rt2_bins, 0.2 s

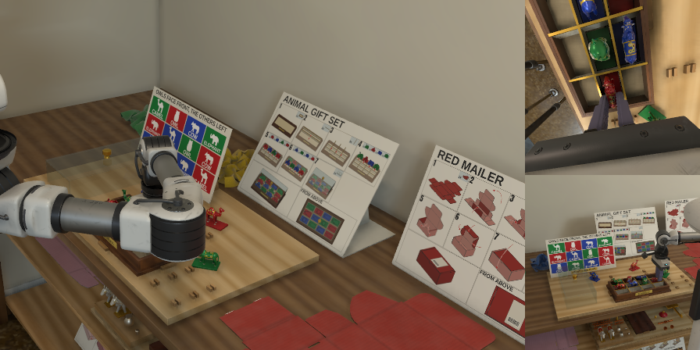R 615 41 66, 0 1 -100, 100 0 0, 15. Base. Camera -77 -1132 913, 58 68 -44, 78 -62 5

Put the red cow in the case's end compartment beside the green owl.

0 128 128 128 128 128 128 185 128 128 128
